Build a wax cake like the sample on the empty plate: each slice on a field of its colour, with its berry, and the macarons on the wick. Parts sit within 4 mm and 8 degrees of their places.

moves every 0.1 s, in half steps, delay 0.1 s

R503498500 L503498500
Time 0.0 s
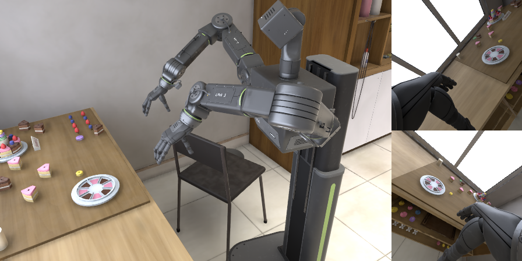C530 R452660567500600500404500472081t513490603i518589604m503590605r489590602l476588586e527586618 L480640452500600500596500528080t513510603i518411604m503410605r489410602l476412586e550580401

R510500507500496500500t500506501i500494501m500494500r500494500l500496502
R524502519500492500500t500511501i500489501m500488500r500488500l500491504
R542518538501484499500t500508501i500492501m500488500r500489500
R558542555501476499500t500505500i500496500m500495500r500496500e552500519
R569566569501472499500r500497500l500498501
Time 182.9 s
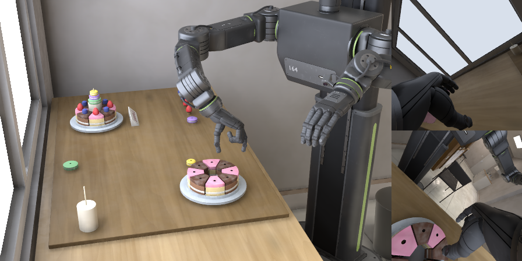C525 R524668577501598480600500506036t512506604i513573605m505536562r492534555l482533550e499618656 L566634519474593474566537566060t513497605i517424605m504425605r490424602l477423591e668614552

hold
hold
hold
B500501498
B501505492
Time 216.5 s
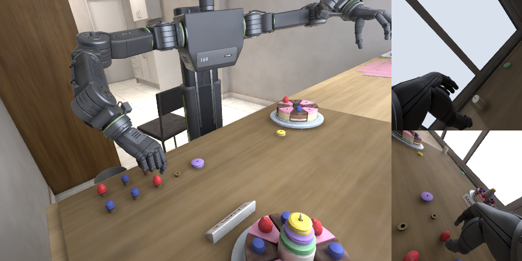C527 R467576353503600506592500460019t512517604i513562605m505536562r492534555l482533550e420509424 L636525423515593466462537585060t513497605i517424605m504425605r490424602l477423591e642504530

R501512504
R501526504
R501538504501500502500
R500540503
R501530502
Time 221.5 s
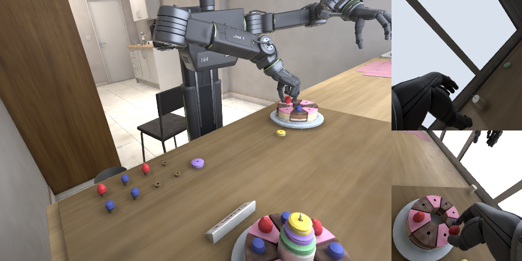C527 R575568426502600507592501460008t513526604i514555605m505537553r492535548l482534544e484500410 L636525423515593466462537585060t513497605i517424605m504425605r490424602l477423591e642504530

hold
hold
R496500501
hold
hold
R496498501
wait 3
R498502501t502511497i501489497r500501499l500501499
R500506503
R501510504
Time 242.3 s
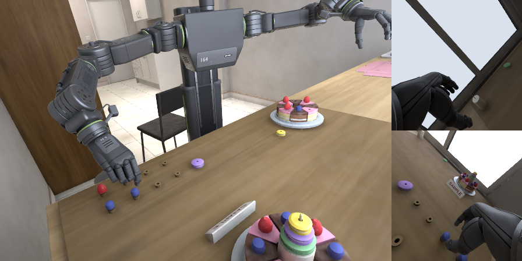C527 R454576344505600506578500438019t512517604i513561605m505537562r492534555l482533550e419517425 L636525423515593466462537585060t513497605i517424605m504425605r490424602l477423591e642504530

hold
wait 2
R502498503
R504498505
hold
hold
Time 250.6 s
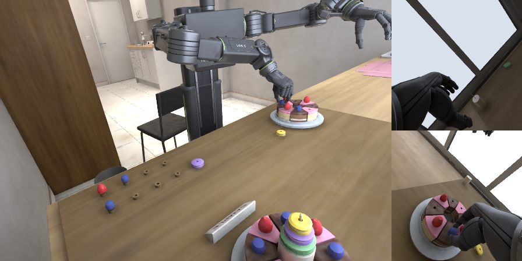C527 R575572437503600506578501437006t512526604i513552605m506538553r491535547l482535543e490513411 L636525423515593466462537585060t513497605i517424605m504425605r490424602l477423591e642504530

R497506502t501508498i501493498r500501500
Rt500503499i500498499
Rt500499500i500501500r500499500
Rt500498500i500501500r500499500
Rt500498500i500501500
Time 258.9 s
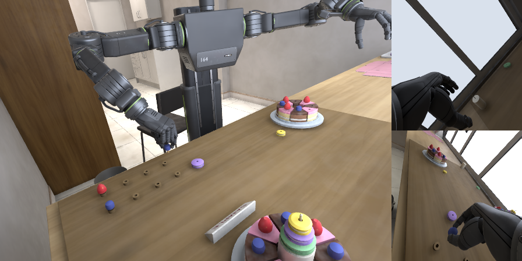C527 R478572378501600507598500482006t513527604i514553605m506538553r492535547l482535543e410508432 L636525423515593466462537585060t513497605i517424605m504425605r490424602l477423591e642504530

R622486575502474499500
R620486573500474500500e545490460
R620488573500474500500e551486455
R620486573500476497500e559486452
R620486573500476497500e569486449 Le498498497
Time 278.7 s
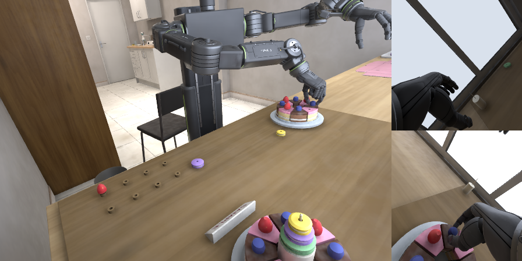C527 R599573429504600505578500437009t513525604i513555605m505538553r492536547l481535543e506523420 L636525423515593466462537585060t513497605i517424605m504425605r490424602l477423591e642504530

Rt500496500i500504500
R497498502t500497500i500502500
Rt500497500i500502500m500499504r500500501l500499501
Rt500498500m500500505r500498505l501498504
R498496501i500501500m500500505r500499504l500499503
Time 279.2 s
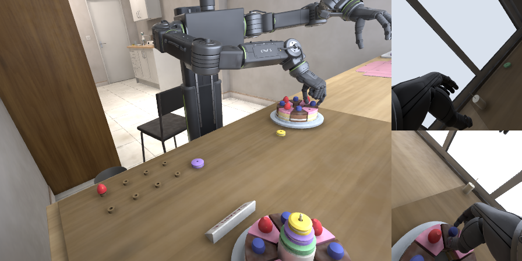C527 R599573429504600505578500437014t512521604i513558605m505537556r492535548l482534544e506523420 L636525423515593466462537585060t513497605i517424605m504425605r490424602l477423591e642504530

R498480501m500500505r500497504l501499505
R492462499t500497500i499503500r500498503
R469450488m500499503
R438450473i500502500m500500502r500500502
R407464457l500500501
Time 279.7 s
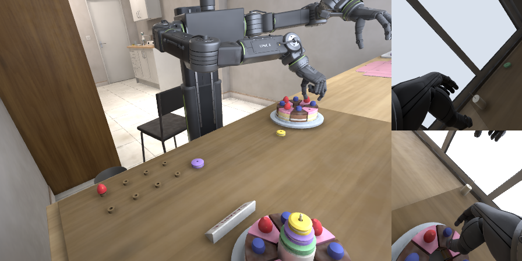C527 R595566427504600505578500437019t512518604i512562605m505536562r492533554l482533549e502520417 L636525423515593466462537585060t513497605i517424605m504425605r490424602l477423591e642504530

R384482446e390488454
R373498442r500501501e373494459
R370504441e368494468
R368506441r500501501e363500479
R368508441e363496489
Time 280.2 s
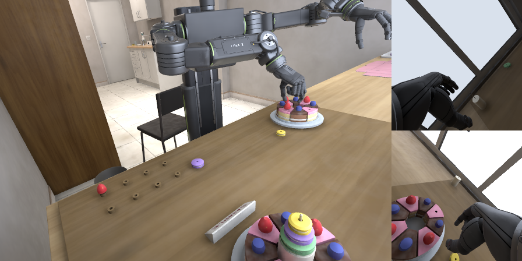C527 R570564415505600505578499438019t512517604i513562605m505537562r492534555l482533550e475518409 L636525423515593466462537585060t513497605i517424605m504425605r490424602l477423591e641504530

R368508441e361498500
R369508440e361492510
R369508440e368490520
R369508440e372490529
R369506440e378486537
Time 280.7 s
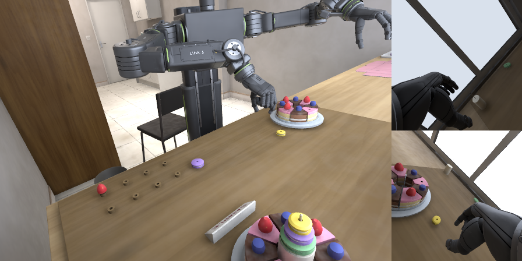C527 R542566402504600505578500438019t512517604i513562605m505537562r492534555l482533550e446517411 L636525423515593466462537585060t513497605i517424605m504425605r490424602l477423591e641504531

R369506440
R369506440
R370506441
R370506441
R372506440
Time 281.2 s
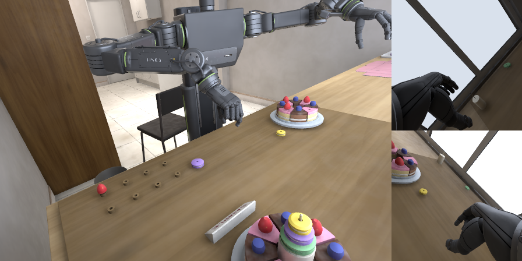C527 R514568389504600505578500438019t512517604i513562605m505537562r492534555l482533550e422514422 L636525423515593466462537585060t513497605i517424605m504425605r490424602l477423591e641504530

R372506440502500499500
R372506440
R370506441
R370506441
R372504440
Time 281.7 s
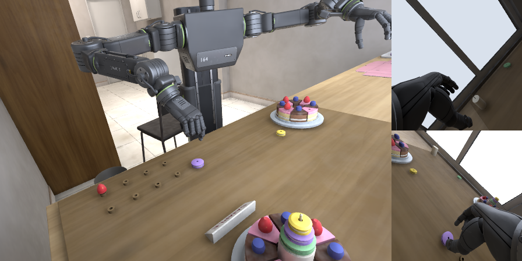C527 R486569375505600506578500437019t512517604i513562605m505537562r492534555l482533550e409513434 L636525423515593466462537585060t513497605i517424605m504425605r490424602l477423591e642504530

R372504440
R373506442
R373506442e491494509
R373506442
R373504442
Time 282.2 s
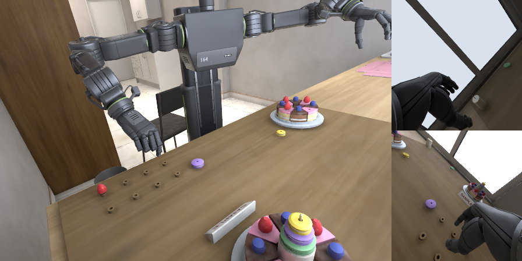C527 R459571362505600506578500437019t512517604i513562605m505537562r492534555l482533550e406512438 L636525423515593466462537585060t513497605i517424605m504425605r490424602l477423591e642504530

R377506444
R384510446
R403516455
R424524467
R453526480
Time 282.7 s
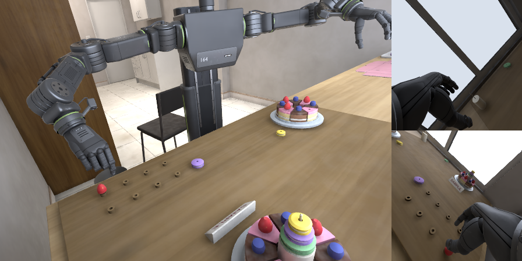C527 R435573351505600506578500437019t512517604i513562605m505537562r492534555l482533550e410515433 L635525423515593466462537585060t513497605i517424605m504425605r490424602l477423591e642504530

R476524491
R490514497
hold
hold
hold
hold
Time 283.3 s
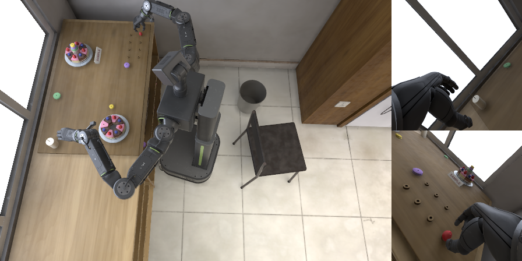C571 R414892566502600493403500475019t512517604i513562605m505537562r492534555l482533550e491831532 L350840359464593508590537479060t513497605i517424605m504425605r490424602l477423591e432819290

hold
R499498496
R500498494
hold
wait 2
R502512501
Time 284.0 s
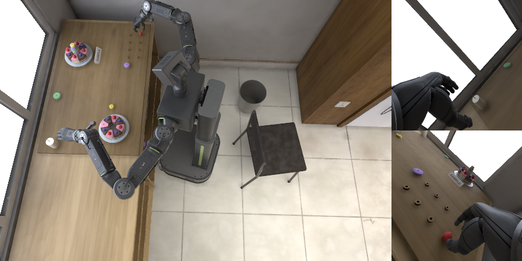C571 R414892565502600493403500475019t512517604i513562605m505537562r492534555l482533550e491831532 L350840359464593508590537479060t513497605i517424605m504425605r490424602l477423591e432819290

R501524502
R499534502
R500534500502500501500
R501526498
R502518499t500502500i499498500
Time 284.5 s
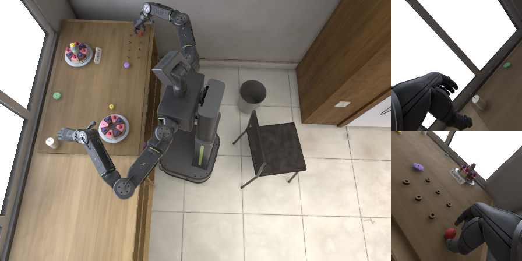C571 R413898566502600493403500475019t512517604i513562605m505537562r492534555l482533550e489834532 L350840359464593508590537479060t513497605i517424605m504425605r490424602l477423591e432819290

R502508499t500508500i500493500
R502504499t500511500i500489500
Rt500506500i500493500
Rt501503499i501496499m500500499r500500499
Rt501507498i501492497m500500497r500500497l500500498
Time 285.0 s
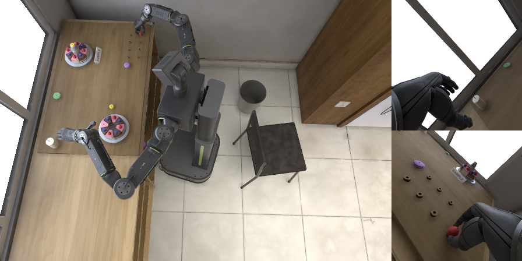C571 R413899566502600493403500475010t512524604i513555606m505537562r492534555l482533550e489835532 L350840359464593508590537479060t513497605i517424605m504425605r490424602l477423591e432819290

Rt501510497i502490497
Rm500500497l501500498
Rt501512497i501490497m500500497r500500498l501500498
Rt501511497i501490497r500500498
Rm500500497r500500498l500500498
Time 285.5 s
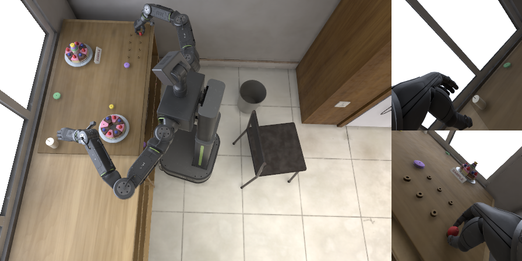C571 R413899566502600493403500475008t512525604i513554605m505537557r492534552l483533547e489835532 L350840359464593508590537479060t513497605i517424605m504425605r490424602l477423591e432819290

Rr500500498l500500498
R501496498
R501480498m500500498r500500498l500500498
R500464492
R494450465
R486450429m500501498r499501499l500501499e541466508
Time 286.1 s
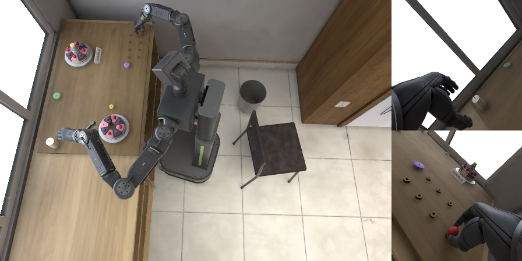C571 R413897566502600493403500475008t512525604i513554605m506537554r492534549l482533544e490834532 L350840359464593508590537479060t513497605i517424605m504425605r490424602l477423591e432819290

R479460396e544468507
R473472373e532476505
R471482362
R470486357r500501499l500501500
R470486357
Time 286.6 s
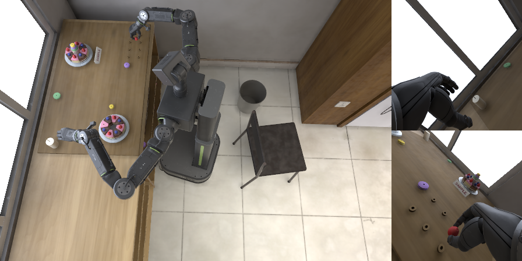C571 R408889542502600494403501476009t512525604i513554605m506538552r491535548l482534543e499828533 L350840359464593508590537479060t513497605i517424605m504425605r490424602l477423591e432819290

R470486357
R469486359
R469488359
R471488360e451498496
R469486359
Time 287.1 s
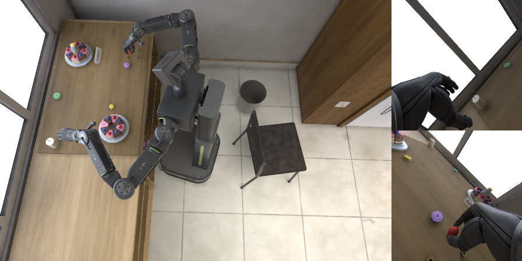C571 R401886512502600494403500475009t512525604i513554605m506538552r491535547l482535543e493828533 L350840359464593508590537479060t513497605i517424605m504425605r490424602l477423591e432819290

R469484359
R469486359
R471486360
R471488362e410508473
R471486362e402504464
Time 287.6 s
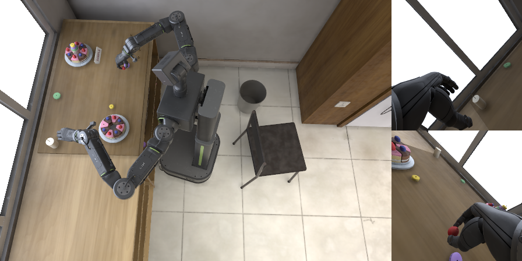C571 R394884481502600494403500475009t512525604i513554605m506538552r491535547l482535543e477829529 L350840359464593508590537479060t513497605i517424605m504425605r490424602l477423591e432819290

R471486362
R471486360
R471486360
R471486362e395508425
R471486362e400502418
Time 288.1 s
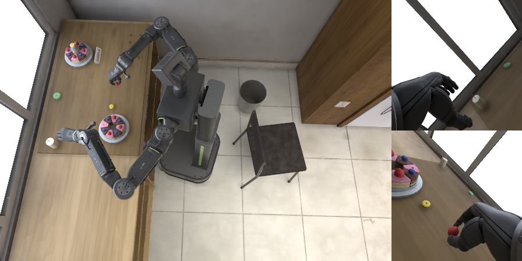C571 R387881451502600494403500475009t512525604i513554605m506538552r491535547l482535543e454831517 L350840359464593508590537479060t513497605i517424605m504425605r490424602l477423591e432819290

R471486362
R471488362
R473488362
R473488362e426500386
R473488367e435498382
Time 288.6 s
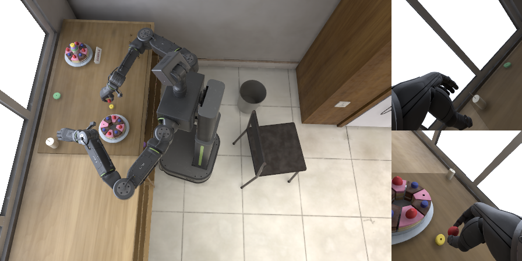C571 R381879424502600494403501475009t512525604i513554605m506538552r491535547l482535543e438831500 L350840359464593508590537479060t513497605i517424605m504425605r490424602l477423591e432819290

R473492373e447500384
R478504393e462504399
R483518418
R490526449
R495524475
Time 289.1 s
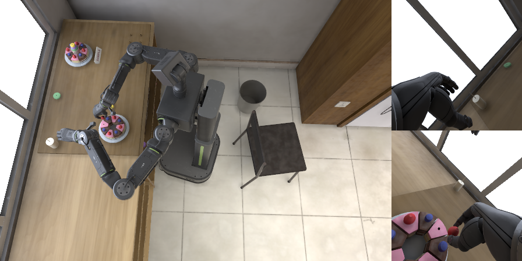C571 R375880397502600494403501475009t513525604i513554605m506538552r491535547l482535543e427832475 L350840359464593508590537479060t513497605i517424605m504425605r490424602l477423591e432819290

R500516492
hold
hold
R501498502
R501498502
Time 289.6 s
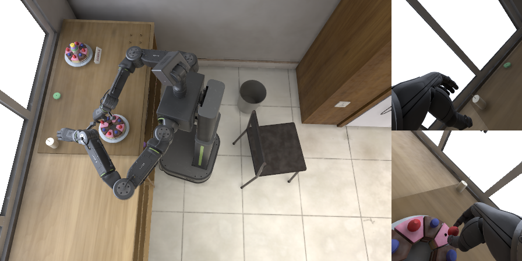C571 R374882395502600494403500475009t513525604i513554605m506538552r491535547l482535543e426833474 L350840359464593508590537479060t513497605i517424605m504425605r490424602l477423591e432819290

hold
hold
R503498503
R503500505
hold
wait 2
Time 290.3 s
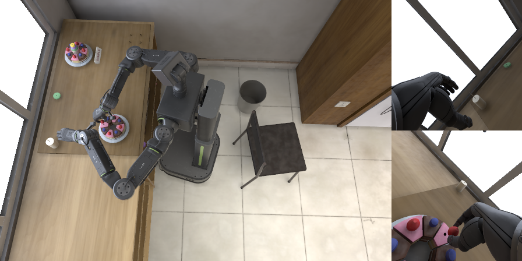C571 R374883395502600494403500475009t512525604i513554605m506538552r491535547l482535543e427834474 L350840359464593508590537479060t513497605i517424605m504425605r490424602l477423591e432819290

hold
R502502499
R503506497
R504510495
R504510495
R503510497
R502510499
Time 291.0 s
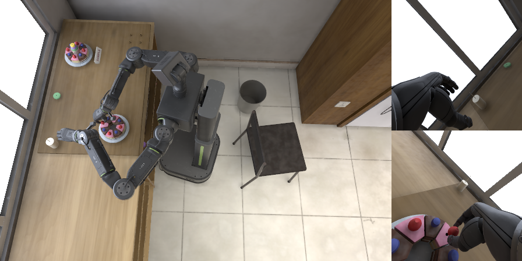C571 R374884394502600494403500475009t512525604i513554605m506538552r491535547l482535543e427835473 L350840359464593508590537479060t513497605i517424605m504425605r490424602l477423591e432819290

R502510499
R502510501
R502508501
hold
hold
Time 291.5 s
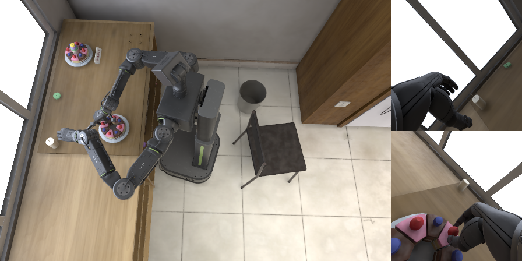C571 R374887394502600493403500475009t513525604i513554605m506538552r491535547l482535543e427836473 L350840359464593508590537479060t513497605i517424605m504425605r490424602l477423591e432819290

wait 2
Lt500501500i500499500m500502500
Lt500504500i499495500m500514495r500509499l500503501
Lt500509500i497490500m500529482r500528490l502519502
Lt500511499i496489499m501535464r501540469l505540489
Lt500509498i496492498m502524464r502532459l505542467
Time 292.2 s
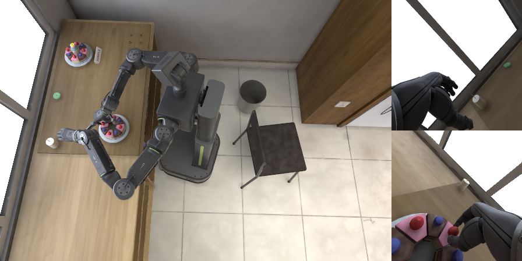C571 R374887394502600494403500475009t512525604i513554605m506538552r491535547l482535543e427836473 L350840359464593508590537479059t513504605i516416605m503447594r490443597l478434593e432819290

Lr502515467l503525461
Lr501503484l500505472
Lm500500497
Lt500501500r500499496l501499496
Lm500500499l501499497
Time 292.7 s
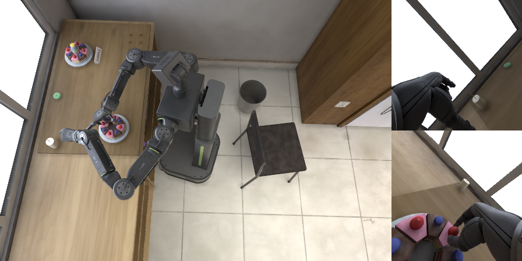C571 R374887394502600494403500475009t512525604i513554605m506538552r491535547l482535543e427836473 L350840359464593508590537479060t513511603i513413604m505463563r492466557l482468552e432819290

hold
Ll500500499
hold
L501500502t500492502i500504501
R502502501 L493504502503496497500t500490501i500509501
R502504501 L479512502506490493500t500491501i500511501
R502506501 L457526504512482489500t500495500i500501499
R501506502t500508498i501493498r500501500 L438536504515476484500t500495500
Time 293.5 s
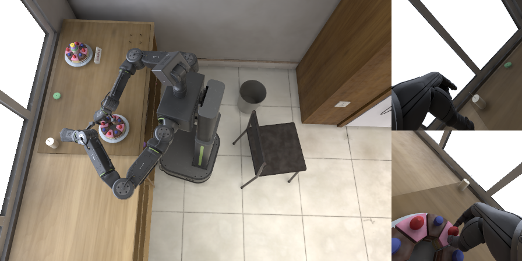C571 R374887394502600493403500475009t513525604i513554605m506538552r491535547l482535543e427836472 L348841359465593509591536482046t513502604i512422607m505464563r492466555l482467550e431819290

Rt500502500i500498500r500501500 L427544505520472481500i500499499
Rt500499500i500501500r500499500 L424548504522470482500t500494501i500505501
Rt500499500i500501500r500499500 L422548504524468484500t500479499i501522500m500500498r500500498l500500498
Rt500498500i500502500 L420548503524466484500t500496500i500504500m500500499r500501500l500500499
Rt500498500i500502500 L420548503525466485500t501484498i501515498m500500498r500500499l500500499
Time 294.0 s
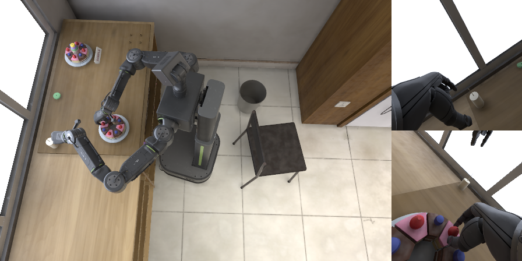C571 R374888394502600494403500475011t512523604i513556605m506538552r492535547l482535543e427837472 L332852360476595518597523508026t513487605i513434606m505464562r492466554l482467549e418821301

Rt500498500i500502500 L420550503527468487500t500511500i500489499m500500501r500500501l500500501
Rt500498500m500499502r500500501l500500501 L422550504526468489500
Ri500501500m500499505r500499503l500498502 L422548502528468490500e454514561
Rt500498500i500501500m500499507l501498505 L426546503528468492500e455518566
R504494501i500501500m500499506r500499506l500499503 L434542503525470495500e460518563
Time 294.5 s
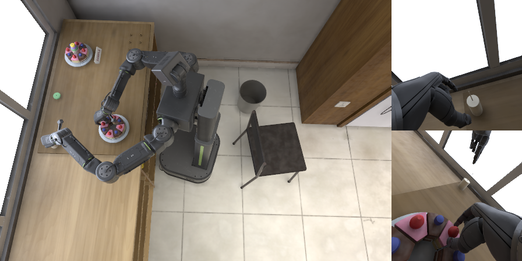C571 R374888394502600494403500475014t512520604i513558605m506537556r492534549l482534544e427837472 L314863361481593532594508534038t513495605i513425605m505464562r492466555l482467550e408824313

R504478501i500501500m500500502 L445538502520476498500
R503460503m500500502l500500501 L458532502515482498500
R503440509500502500500m500500502r500500502 L475526501511488499500
R508432523499504502500l500500501 L487520500
R514440558499508504500m500500502l500500501e510466555
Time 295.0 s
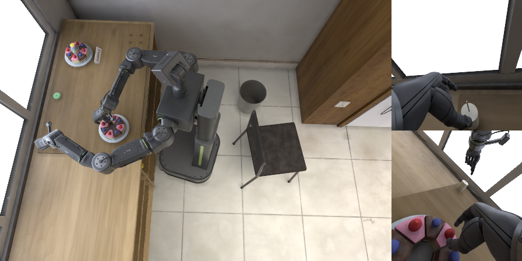C571 R374881395502600494403500476016t512519604i513560605m506536561r492534555l482533548e427833474 L304871361478589541588500548040t513497605i513424605m505464562r492466555l482467550e403828322

R520452594500512508500l500500501e524472587
R524462622499516510500l501499502e536472603
R527464633500518513500e546456610 L503498503
R528466636500520513500e556456611
R528466636501520511500e563468603
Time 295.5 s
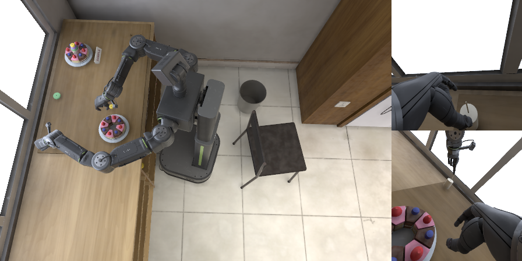C571 R378871416494600493401493486016t512519604i513560605m506536562r492533555l482533550e434825496 L303872361478589541588500548040t513497605i513424605m505464562r492466555l482467550e403828322

R527466633501518511500e571478599
R526466635503518511500
R526468635503518511500
R528468636503520511500
R528468636503520511500e595488573
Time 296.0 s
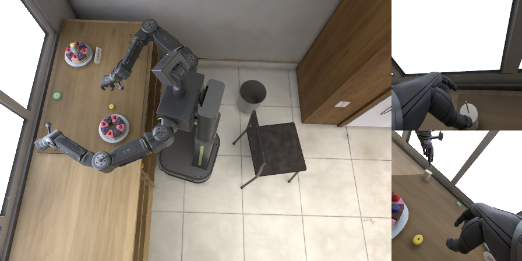C571 R383864445484599495401484499016t512519604i513560605m506536562r492533555l482532550e452822516 L303872361478588541588500548040t513497605i513424605m505464562r492466555l482467550e403829322

R528468636503520511500
R526466635503518509500
R527466633503518509500
R527468633505518510500
R527468631505518512500
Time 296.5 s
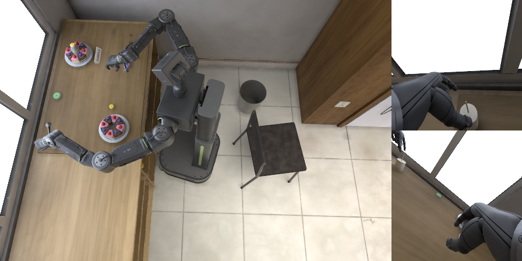C571 R388857474476597500404476512016t512519604i513560605m506536562r492533555l482532550e475820529 L303872361478589541588500548040t513497605i513424605m505464562r492466555l482467550e403829322

R525468631505520512500
R525468631505520512500
R525468626505518510500
R525470618505516510500
R520474600506514508500
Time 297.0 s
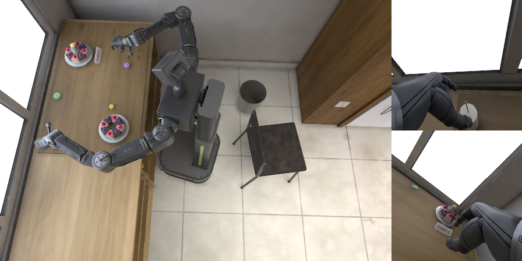C571 R393851502468595507409467524016t512519604i513560605m506536562r492533555l482532550e495821533 L303872361478589541588500548040t513497605i513424605m505464562r492466555l482467550e403829322

R517478582504512507500
R512484558503510505500
R508490536
R506494516
hold
